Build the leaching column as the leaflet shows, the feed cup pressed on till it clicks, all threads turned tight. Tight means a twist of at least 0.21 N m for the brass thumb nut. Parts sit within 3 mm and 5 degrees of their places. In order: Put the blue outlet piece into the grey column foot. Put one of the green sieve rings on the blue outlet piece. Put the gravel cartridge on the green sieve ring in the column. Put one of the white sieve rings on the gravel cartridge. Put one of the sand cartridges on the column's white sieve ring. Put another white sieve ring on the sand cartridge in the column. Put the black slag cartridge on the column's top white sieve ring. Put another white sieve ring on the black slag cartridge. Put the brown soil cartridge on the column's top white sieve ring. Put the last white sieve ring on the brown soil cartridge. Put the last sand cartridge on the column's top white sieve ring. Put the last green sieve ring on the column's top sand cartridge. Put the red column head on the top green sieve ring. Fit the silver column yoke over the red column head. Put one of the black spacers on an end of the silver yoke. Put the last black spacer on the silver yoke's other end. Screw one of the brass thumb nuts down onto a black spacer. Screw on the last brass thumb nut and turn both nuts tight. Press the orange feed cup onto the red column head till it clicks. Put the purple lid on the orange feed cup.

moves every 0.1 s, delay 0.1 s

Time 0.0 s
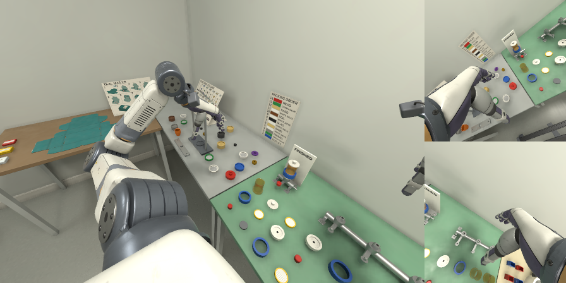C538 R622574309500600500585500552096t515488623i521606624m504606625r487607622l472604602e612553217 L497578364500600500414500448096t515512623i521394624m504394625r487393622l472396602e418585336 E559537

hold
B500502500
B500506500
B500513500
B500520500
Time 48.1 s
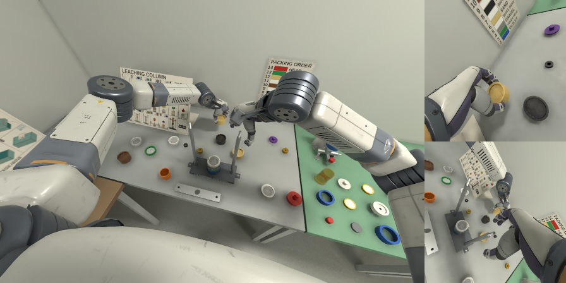C552 R531596333500600501456499590072t515503624i524590625m507591625r490540566l479539560e612579279 L511633394500600501433501425048t515484624i524421625m506421625r490457556l478458551e429556333 E515551

R538550507499494500500 L503464447499498500500e476471494
R534553506500495500500 L504470444499498500500e481476494
R531553505500496500500 L503477441499498501500e481482493
R528550503500497500500e513512471 L501484440499497501500e484490494
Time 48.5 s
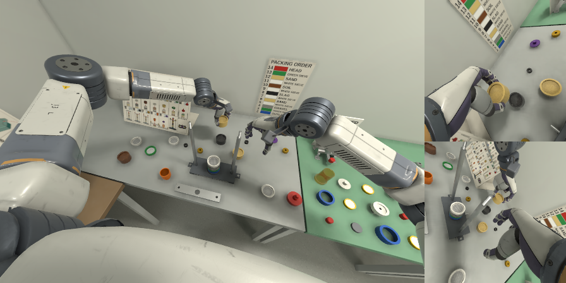C552 R545616335500600500450500586072t515503624i524590625m507591625r490540566l479539560e621587265 L512621373500600500436500424048t515484624i524421625m506421625r490457556l478458551e420547331 E515551

R524543503e510509476 L496493438499497500500e484497494
R518531502e507505483 L490503440500497500500e483503494
R511520501 L484515443e483510494
R506511500 L480522450
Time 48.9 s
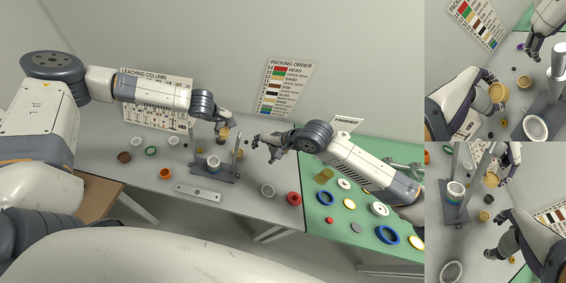C552 R552629336500600500449500586072t515503624i524590625m507591625r490540566l479539560e624589258 L509621353500600501438500421048t515484624i524421625m506421625r490457556l478458551e414547328 E515551

R503505500500499500500 L481522460499499500500
L485519472
R500501500 L490512483
L494507490
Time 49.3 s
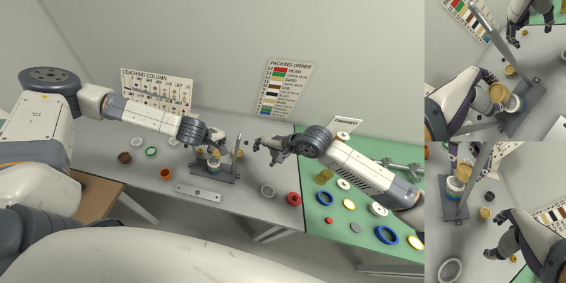C552 R553632336500600500448500585072t515503624i524590625m507591625r490540566l479539560e624590257 L503629338500600500439500421048t515484624i524421625m506421625r490457556l478458551e409555326 E515551

L497504495
L499501498
hold
hold
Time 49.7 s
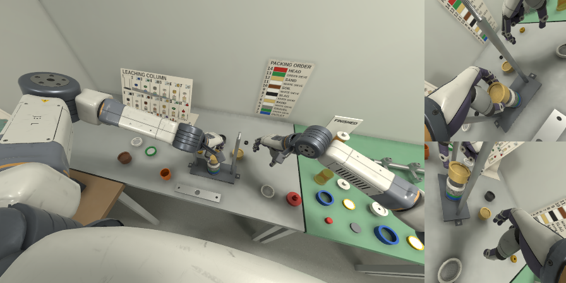C552 R553632336500600500448500585072t515503624i524590625m507591625r490540566l479539560e624590257 L502631336500600500439500421048t515484624i524421625m506421625r490457556l478458551e408555325 E515551

hold
L500507500
L500514499e502508501
L500516499e503506502
L500512499
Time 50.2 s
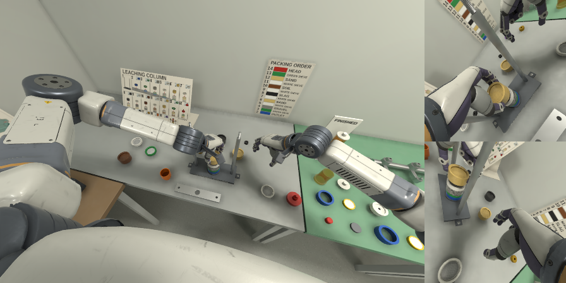C552 R553631336500600500448500585072t515503624i524590625m507591625r490540566l479539560e624590257 L502634336500600500439500421048t515484624i524421625m506421625r490457556l478458551e409557326 E515551

L500509500
L500510500
L500509500
hold
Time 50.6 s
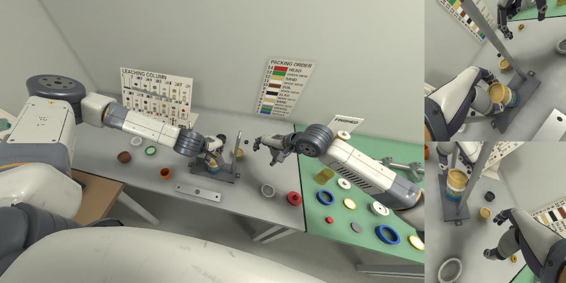C552 R553631336500600500448500585072t515503624i524590625m507591625r490540566l479539560e624589258 L502636337500600500439500421048t515485624i524422625m506422625r490457556l478458551e409558327 E515551

hold
L499503500t502472494i498514498m500514497
L499500500t501490499i499505500m500505499
Lt500501500i500499500m500499500
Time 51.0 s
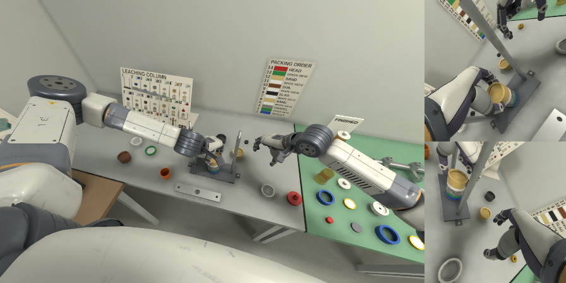C552 R553631336500600500448500585072t515503624i524590625m507591625r490540566l479539560e624589257 L502636336500600500439500421050t515485624i524421626m506421625r490457556l478458551e409557326 E515551

L500500501t500503500i500497500m500497500
L500500500t500504500i500495500m500495500
L500498500t500516500i500484500m500484500r500500503l500501501
L502489502500499500500t500513500i500488500m500489500r500501504l501502505
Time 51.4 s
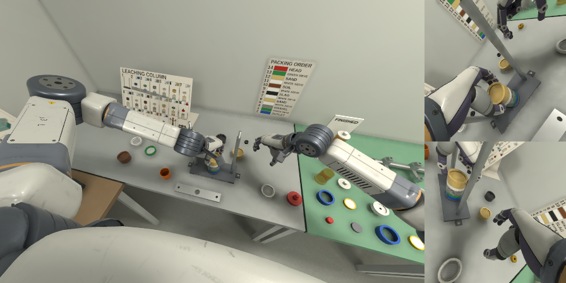C552 R553631336500600500448500585072t515503624i524590625m507591625r490540566l479539560e624589257 L502636336500600500439500421063t515492625i524414626m506414626r490458557l478459551e409557326 E515551

L505478506500497500500t500508500i500494500r500502507l500501504
L511467515500495500500r500501504l500501503
L516461525500493500500t500499500i500501500r500499503l500500502e515474507
Re500500499 L514461536500492500500r500500502
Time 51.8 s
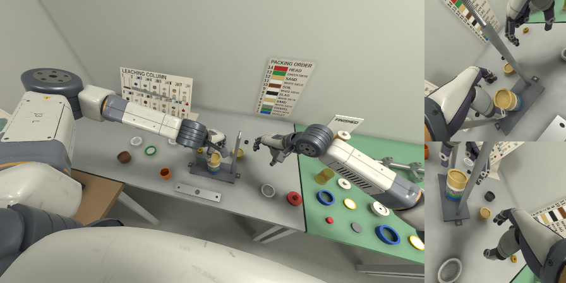C552 R553631336500600500448500585072t515503624i524590625m507591625r490540566l479539560e624590257 L505625341500600500444500417078t515500625i524407626m506407625r490459563l478460556e412552328 E515551

L507465543500491500500t500499500r500500502l501500502
L492476546500492500500e497485497
L478482548500492500500r500500502l501500502
L464494546500493500500
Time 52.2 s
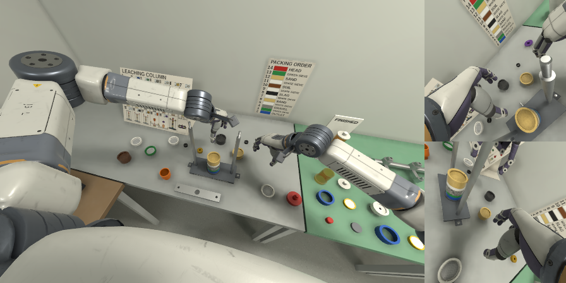C552 R553631336500600500448500585072t515503624i524590625m507591625r490540566l479539560e624590257 L504614358500600500454499411077t515499625i524408626m506407625r490459565l479460558e411544327 E515551

L457502542500493500500r500501501
L453511538501494500500l500501501
L453517534501495500500e475508486
L453524529501496500500e477508486
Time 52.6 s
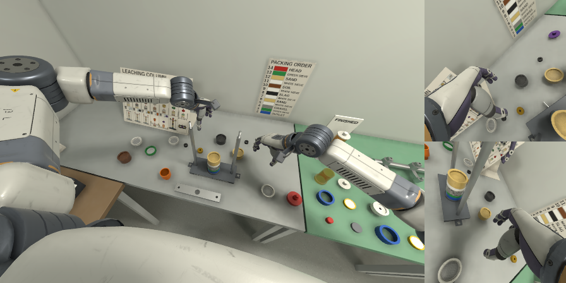C552 R553631336500600500448500585072t515503624i524590625m507591625r490540566l479539560e624590257 L487617374500600500461500408077t515499625i524408626m506407625r490460566l478461560e402547322 E515551

L453529525500496500500e480509487
L455536517500497500500
L457540512500498500500
L458544505
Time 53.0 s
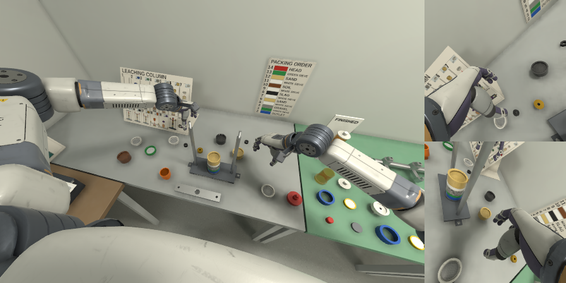C552 R553631336500600500448500585072t515503624i524590625m507591625r490540566l479539560e624589257 L467632382500600500465500406077t515499625i524408626m506407625r490460566l478461560e394551317 E515551

L459544501
L461542497
L464539495e488513488
L472529495e491508491
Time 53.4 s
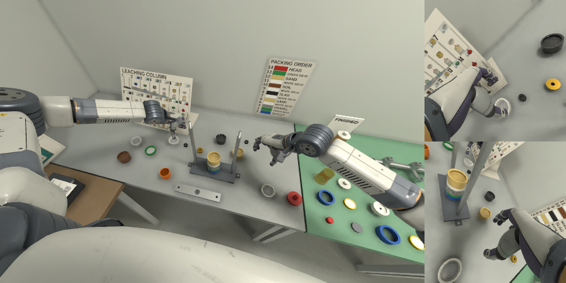C552 R553631336500600500448500585072t515503624i524590625m507591625r490540566l479539560e624590257 L452648381500600500465499406077t515499625i524408626m506407625r490460566l478461560e389558312 E515551

L481520496e494504494
L489512498
L494506499
hold
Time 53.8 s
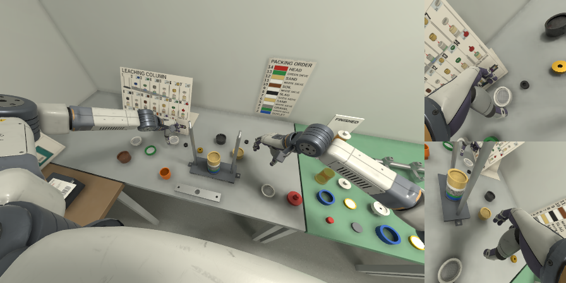C552 R553630336500600500448500585072t515503624i524590625m507591625r490540566l479539560e624589257 L448652380500600500465500406077t515499625i524408626m506407625r490460566l478461560e387559310 E515551

hold
hold
L500509500t500496500i500504500m501505500
L500518500
L500520500i500504500m500505500
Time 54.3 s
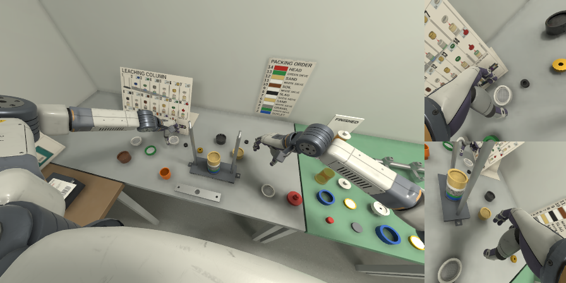C552 R553630336500600500448500585072t515503624i524590625m507591625r490540566l479539560e624589257 L448654380500600500465500406073t515497625i524410626m506410625r490460566l478461560e388561311 E515551

L500513501t500496500i500504500m500505500
L500506501i500504500m500505500
L500503500t500496500i500504500m500505500
Lt500497500i500504500m500505500
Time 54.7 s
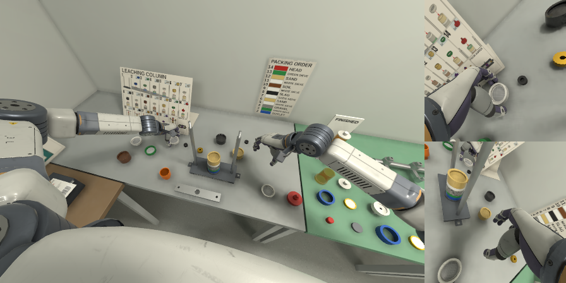C552 R553630336500600500448500585072t515503624i524590625m507591625r490540566l479539560e624589257 L448659380500600500465500406063t515493625i524415626m506416625r490460566l478461560e389563311 E515551

Lt500496500i500504500m500505500
Li500505500m500505500
Lt500496500i500505500m500505500
Lt500496500i500505500m500505500
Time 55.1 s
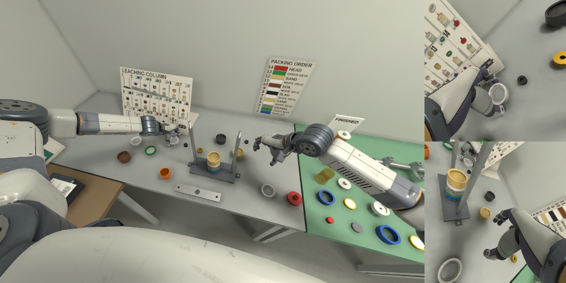C552 R553630336500600500448500585072t515503624i524590625m507591625r490540566l479539560e624589257 L448659380500600500465500406054t515490625i524420626m506422626r490460566l478461560e389563311 E515551

Lt500501500i500505500m500500499
Li500502500
L500499500t500486499i499506499m500507498r500500499l501499499
L501493500t502471495i499511498m500514497r500500497l501500497
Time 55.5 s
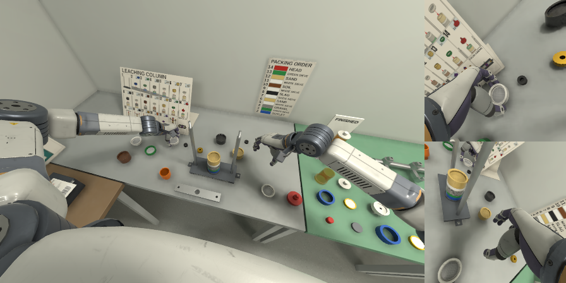C552 R553630336500600500448500585072t515503624i524590625m507591625r490540566l479539560e624589257 L448659380500600500465500406052t515490625i524424626m506423625r490460566l479461560e389563311 E515551

L505484501t503461491i498517496m499518495
L513473503t503463491r500500497l501500497
L522466505500501500500t503463490i498519496m499520494r500500497l501499497
L531459506e508481509
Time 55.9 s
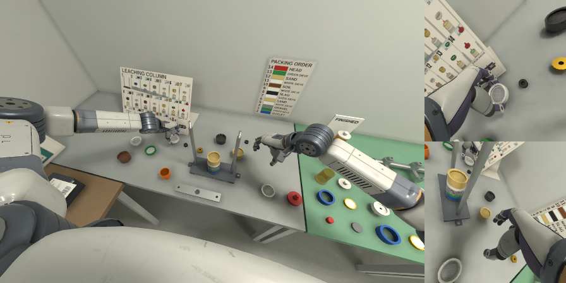C552 R553630336500600500448500585072t515503624i524590625m507591625r490540566l479539560e624589257 L452650381500600500465500406048t515487625i524424625m506424625r490460562l479461556e389559312 E515551

L536456505500501500500r500500497l500500498e512481512
L540454503500501500500r500499497l500500498e514479514
L542455499500502500500
L543457495500502500500
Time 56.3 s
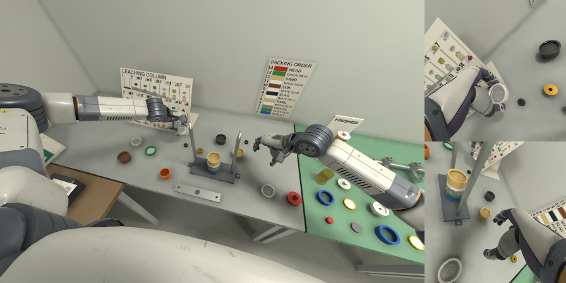C552 R553631336500600500448500585072t515503624i524590625m507591625r490540566l479539560e624590257 L467633382500600500463500407048t515487624i524424625m506424625r490459559l479460553e394552316 E515551

L544460490500502500500r500499498l500499498
L545465484500502500500
L547468479500502500500e520486513
L547476472499502500500t502463490r500499499l500499499e524486514
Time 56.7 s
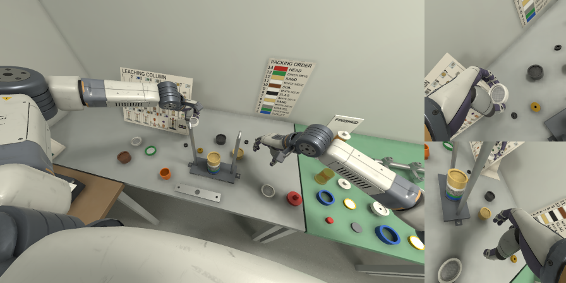C552 R553631336500600500448500585072t515503624i524590625m507591625r490540566l479539560e624590257 L484619376500600500461500408048t515487624i524424625m506424625r490459557l478459551e401548321 E515551

L546482467500502500500e526488514
L543491460500502500500
L539498456500503500500
L530508451
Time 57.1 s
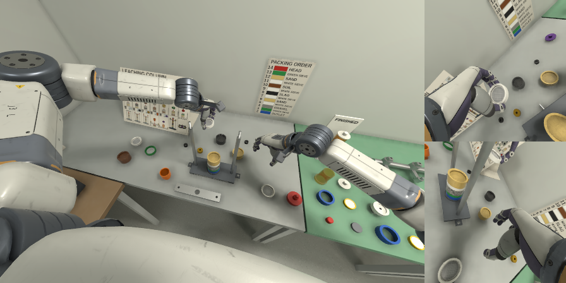C552 R553631336500600500448500585072t515503624i524590625m507591625r490540566l479539560e624590257 L501614362500600500458500409048t515487624i524424625m506424625r490458556l478458551e410545326 E515551

L519515449e516507508
L504520451500501500500e505512503
L494523455e497514500
Re500499500 L489519467e493513498
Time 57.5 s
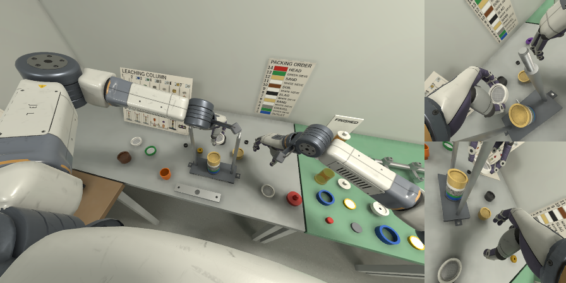C552 R553631336500600500448500585072t515503624i524590625m507591625r490540566l479539560e624590257 L505620345500600501456500410048t515487624i524424625m506424625r490458556l478458551e414548328 E515551

L490513478e495509498
L493508488e495505499
L496507492499500500500e497502499
Le498501500
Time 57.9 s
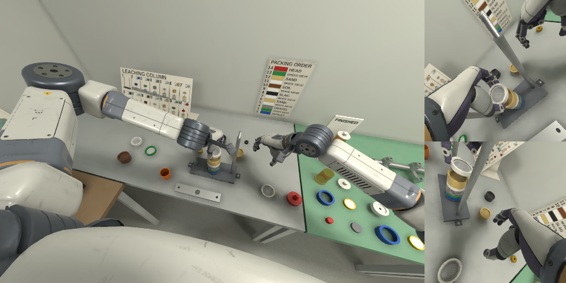C552 R553632336500600500448500585072t515503624i524590625m507591625r490540566l479539560e624590257 L502626337500600500456500410048t515487624i524424625m506424625r490458556l478458551e412552328 E515551

hold
hold
hold
hold
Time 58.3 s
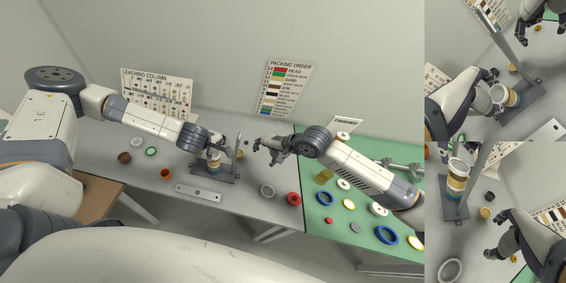C552 R553632336500600500448500585072t515503624i524590625m507591625r490540566l479539560e624590257 L502627336500600500456500410048t515487624i524424625m506424625r490458556l478458551e412553328 E515551

L500503501501500500500
L501507501
L501509501501500499500
L501509501501500499500
L500509500
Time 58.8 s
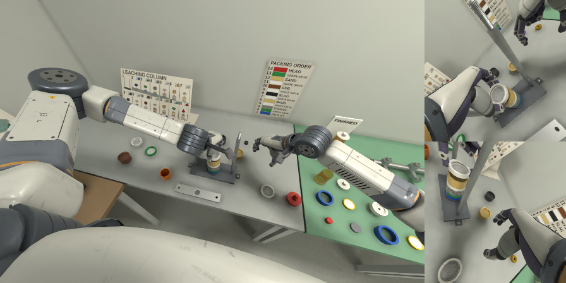C552 R553632336500600500448500585072t515503624i524590625m507591625r490540566l479539560e624590257 L502629337501600501457501410048t515487624i524424625m506424625r490458556l478458551e412555328 E515551

L500508500
L500507500
L500506500
L500504499
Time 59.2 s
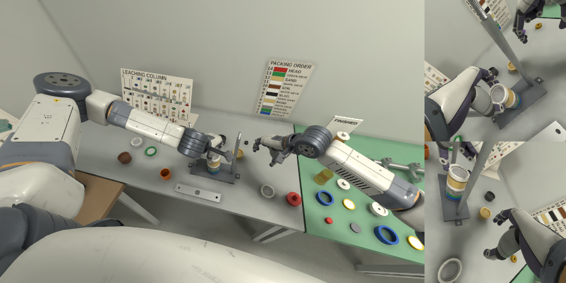C552 R553632336500600500448500585072t515503624i524590625m507591625r490540566l479539560e624590257 L502632337501600502456502410048t515487624i524424625m506424625r490458556l478458551e413557328 E515551

Lm500521493r499499499
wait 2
Rt500498500i500502500m499502500 Lt501481497i499510498m500511497
R500499501 L500500500t500499500i499500500m499500500r501500500
R499496505 L500499500t500502500i500498500m500498500
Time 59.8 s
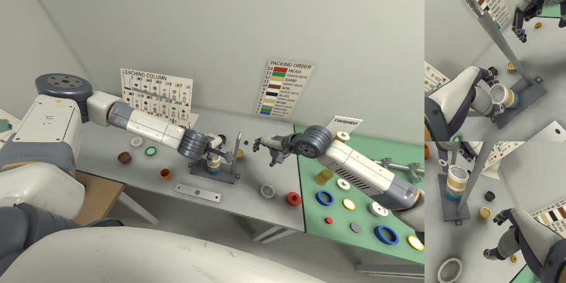C552 R553632336500600500448500585075t515502624i524592625m506592625r490540566l479539560e624590257 L502632337501600502456502410050t515488624i524424625m506424625r490457556l478458551e413557328 E515551

R497492511 Lt500503500i500496500m500496500
R494490520 Lt500508500i500490500m500490500r500502502l500501501
R492489528 L500498501t500513500i500484500m500484500r500503504l500501503
R489490535 L501492503t500509500i500488500m500488500r499502506l501503504
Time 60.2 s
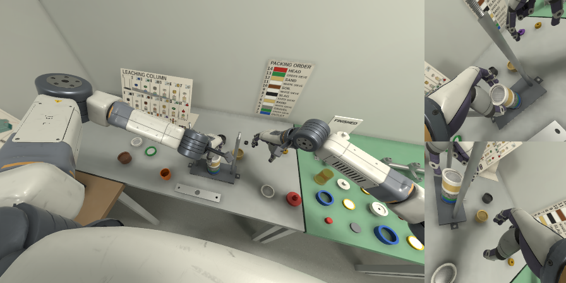C552 R551628344500600500448500585076t514502624i524592625m506592625r490540566l479539560e621589263 L502632337501600502456502410074t515499625i524410626m506410626r491460559l478460553e413557328 E515551

R488491538501501500500 L504484507t500503500m500494500l501501506
R486494540e486500519 L508475517500501500500l500500504e504480502
R485497539 L512468527500503500500r500500502l500500503
R483504536 L509465538500504500500t500499500r500500502l500500502
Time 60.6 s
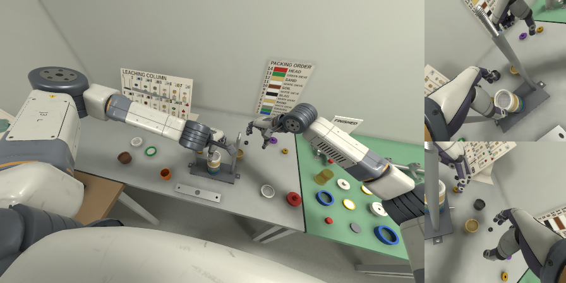C552 R545626359500600500448500586076t514502624i524592625m506592625r490540566l479539560e612589275 L505622344501600502454502411078t515500625i524407626m506407625r490460563l478461558e413551328 E515551

R480511533 L501465544500505500500m500501500r500500502
R477517530 L485471547500506500500r500500502l501500502
R474520527 L470480543499506500500r500500502e471486484
R471522524 L456491539499505500500e465493480
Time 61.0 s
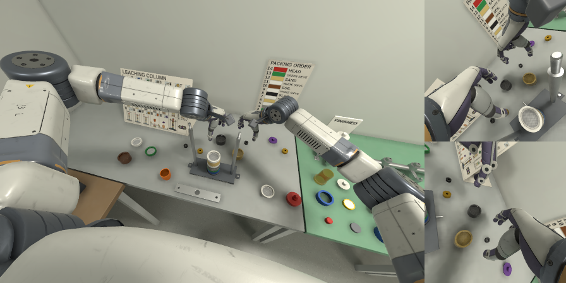C552 R538632369500600500448500586076t514502624i524592625m506592625r490540566l479539560e600590284 L501612359500600501448501414077t515499625i524407626m506408625r490460565l479461560e407544325 E515551

R469523520 L448499533500505500500e463500477
R467522517 L444506527500505500500e463504475
R467523514 L443512522500504500500
R467522512 L442515520500503500500
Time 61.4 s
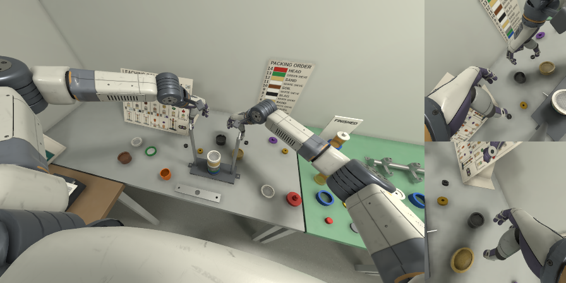C552 R524641377500600500448500586076t514502624i524592625m506592625r490540566l479539560e587592290 L477614372500600500443500418077t515499625i524407626m506408625r490460566l479461560e393544315 E515551

R469520509 L443519517500502500500
R474516507 L443522515500502500500
R480513505 L444524512500502501500e479507478
R487509503 L445525511500502501500
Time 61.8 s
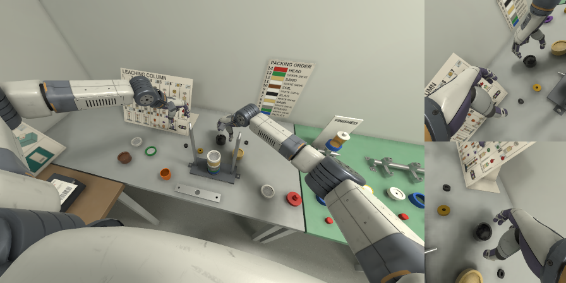C552 R514647380500600500448500586076t514502624i524592625m506592625r490540566l479539560e577594293 L455623377500600500441500420077t515499625i524407626m506408625r490460566l479461560e383549306 E515551

R491506502 L445527510500502500500
R494504501 L445529508
R495503501 L444529506500501500500
L445529504
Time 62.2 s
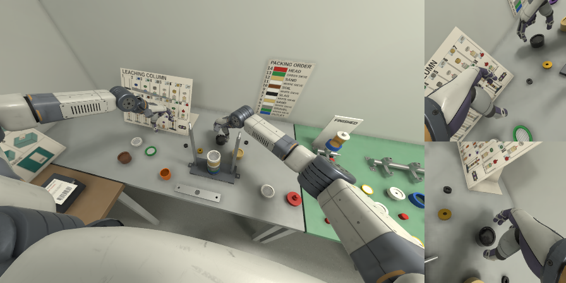C552 R512649380500600500448500586076t514502624i524592625m506592625r490540566l479539560e574595293 L434634380501600500439500420077t515499625i524407626m506408625r490460566l479461560e378553299 E515551

L446530503500501501500
L445531501
L446530500e496509493
L447528497
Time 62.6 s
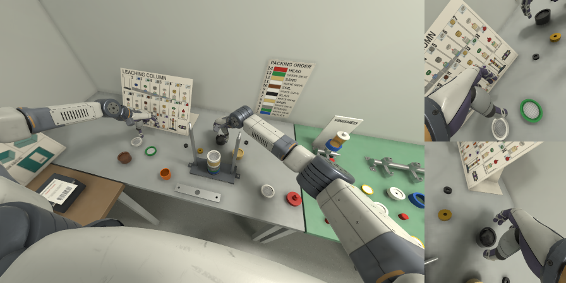C552 R512649380500600500449500586076t514502624i524592625m506592625r490540566l479539560e573595294 L413645380500600499439499421077t515499625i524407626m506408625r490460566l479461560e375558295 E515551

L451526496
L462520495
L474514496
L485508497501500500500
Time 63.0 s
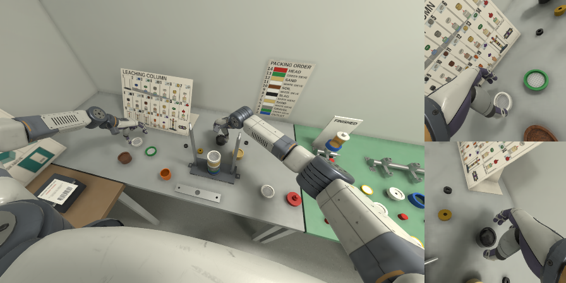C552 R512650380500600500449500586076t514502624i524592625m506592625r490540566l479539560e573595293 L400652379500600500439500421077t515499625i524407626m506408625r490460566l479461560e374561293 E515551

L491505498
L496501499
hold
hold
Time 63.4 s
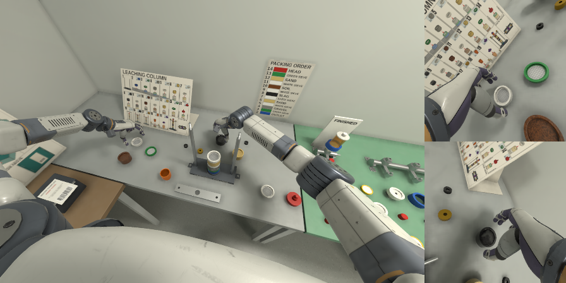C552 R512649380500600500449500586076t514502624i524592625m506592625r490540566l479539560e573595293 L397654378500600500439500421077t515499625i524407626m506408625r490460566l479461560e374562292 E515551

hold
R500512499t501507500i500494500m500495500
R501523499
R500525499t500507500i500494500m500495500
R500516500t500506500i500494500m500495500
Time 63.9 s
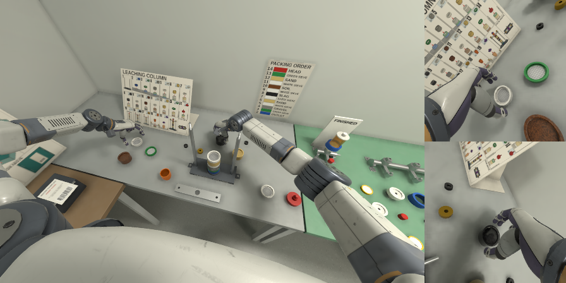C552 R512656380500600500448500586064t515508624i524586625m506588625r490540566l479539560e571597293 L397654378500600500439500421077t515499625i524407626m506408625r490460566l479461560e374562292 E515551

R500509500t500505500i500495500m500495500
Rt500505500i500495500m500495500
Rt500504500i500495500m501495500
R500500500t500504500i500495500m501495500
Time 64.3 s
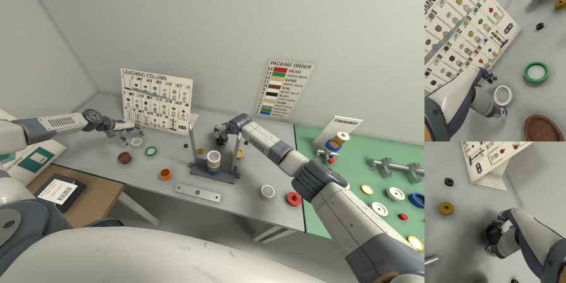C552 R512658380500600500448500586053t515513624i524580625m506581625r490540566l479539560e571598292 L397654378500600500439500421077t515499625i524407626m506408625r490460566l479461560e374562292 E515551

Rt500499500i500501500m500495500
Rt500501500i500499500m499500500
Rt501515499i499493500m500495499r500500498l500500498
R500498500t502529494i499486498m500489497r500500497
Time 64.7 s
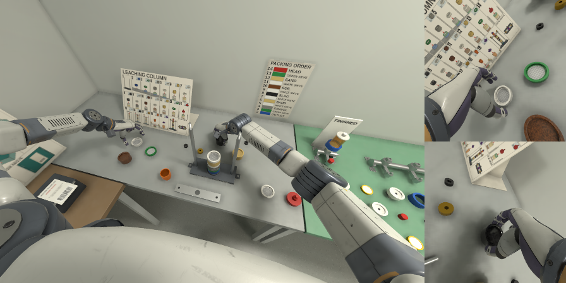C552 R512658380500600500448500586051t515513624i524580625m506580625r490540566l479539559e571598292 L397654378500600500439500421077t515499625i524407626m506408625r490460566l479461560e374562293 E515551

R501489500499501500500t503537491i499482497m500483496l500500497
R502477500500503500500m499483495r500500497l501500497
R504461500500505500500t503536490i498479496m499481495r500500497e516486505
R507450498500508500500r500500497l501501498e520482506 L500500500
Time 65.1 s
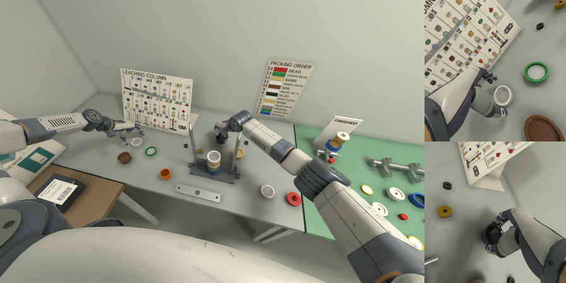C552 R513651380500600500451500587048t515516624i524579626m506579625r490540562l479539556e574596293 L398654378500600500439500421077t515499625i524407626m506408625r490460566l479461560e374562292 E515551

R507442494500509500500m500482495r500500497l500500498
R506441488500510500500
R498445479499509500500i498480496r500501497l500500498
R491451470499508500500
